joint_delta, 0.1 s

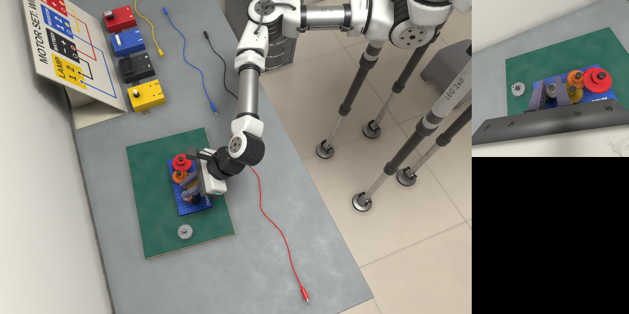R joints 38 87 -96 98 -139 76 84, 906 55 872, 69 -19 -70, -27 -96 0, 20. Torso joints 610. Base. Camera 938 431 1756, -19 -40 -89, -89 46 -2

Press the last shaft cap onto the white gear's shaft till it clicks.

R501508509503511506494506 B500500500
